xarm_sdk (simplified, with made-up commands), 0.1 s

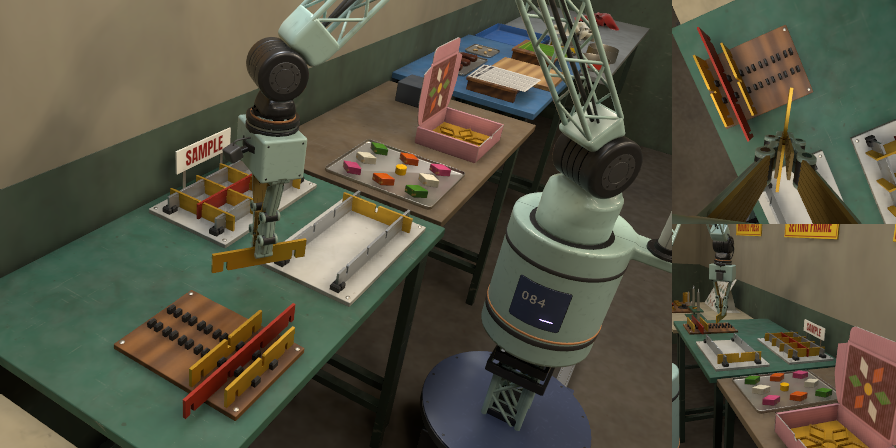R 631 -461 959, 2 -1 -100, -51 -86 0, 5. Base. Camera 1462 109 1635, -76 -39 -52, -51 85 12
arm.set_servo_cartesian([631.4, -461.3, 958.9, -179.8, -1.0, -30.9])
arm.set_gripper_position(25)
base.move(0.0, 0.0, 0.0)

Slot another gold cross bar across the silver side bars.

arm.set_servo_cartesian([573.1, -454.8, 958.9, -180.1, 0.3, -40.9])
arm.set_gripper_position(0)
base.move(0.1, 0.0, 0.0)
